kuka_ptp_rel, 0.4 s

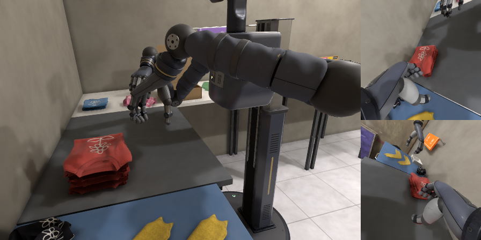R joints 27 28 -4 135 -107 96 172, 406 -119 189, 13 26 -96, 44 85 29, 59, tips 15 10 124, 21 84 126, 4 84 125, -13 84 121, -28 87 109. L joints 97 82 -78 128 98 -69 6, 417 264 229, -1 3 -100, -74 67 3, 60, tips 15 -9 125, 21 -84 125, 4 -84 125, -13 -84 121, -27 -87 110. Torso joints 637. Base. Camera 484 847 457, -21 -90 -38, -97 25 -5

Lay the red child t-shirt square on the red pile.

R: PTP_REL {A1 -0.45, A2 -6.27, A3 4.11, A4 2.16, A5 -3.07, A6 8.59, A7 0.04}
R: GRIP(59.5)
L: PTP_REL {A1 -0.04, A2 4.80, A3 0.29, A4 1.92, A5 1.44, A6 1.31, A7 -0.85}
L: GRIP(59.8)
